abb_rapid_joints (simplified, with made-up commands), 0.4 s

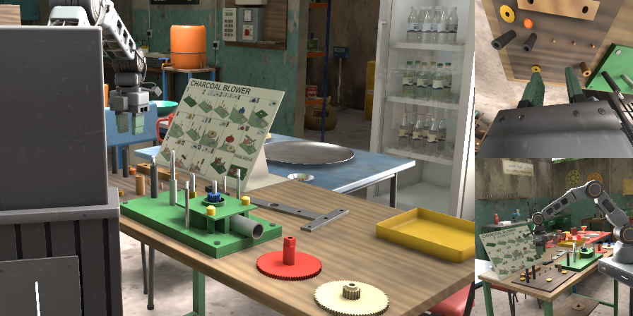R joints 21 30 90 0 60 18, 520 -180 162, -1 0 -100, -64 -77 1, 38. Torso joints 474. Base. Camera -1087 -109 474, 95 -22 -24, -22 -97 1
MoveAbsJ [21.4,30.2,90.5,-0.1,60.2,18.5], v10, fine, tool0;
g_MoveTo 38.3;
Set_torso [473.6];
Set_base [0.0,0.0,0.0];

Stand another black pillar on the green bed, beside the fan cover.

MoveAbsJ [18.0,40.4,77.4,0.2,62.6,21.7], v200, fine, tool0;
